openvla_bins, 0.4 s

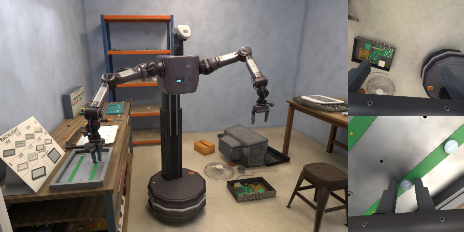R -451 258 1317, 1 96 29, 52 -26 81, 27. L 613 39 1607, 1 95 30, -91 13 -39, 110. Base. Camera 1418, -1 -95 -30

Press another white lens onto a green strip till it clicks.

131 103 117 128 123 127 62 128 128 128 128 128 128 255 128 128 128
